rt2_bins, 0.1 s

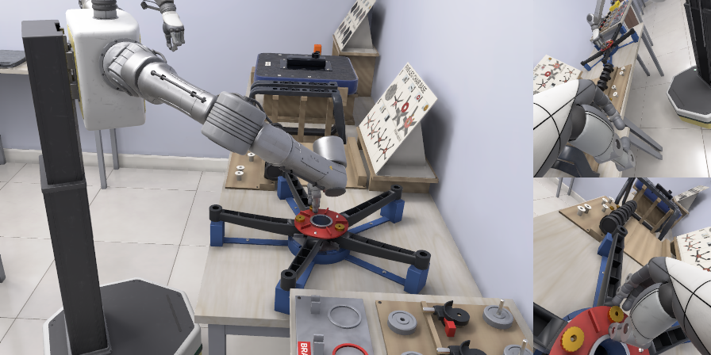R 523 -401 885, 0 0 -100, 42 91 0, 26, tips 15 28 134, 26 70 136, 7 71 135, -11 46 60. L 365 578 1093, 0 0 -100, -17 99 0, 4, tips 17 -36 122, 19 -66 124, 7 -47 80, -11 -43 71. Base. Camera -117 -1516 1620, 36 81 -46, 92 -38 4

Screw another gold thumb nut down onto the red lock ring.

0 128 128 128 128 127 131 189 128 128 128 127 129 128 128 128 128 128 128 130 128 128 128 128 128 128 246 128 128 128 128 128 128 128 128 128 128 128 128 128 128 128
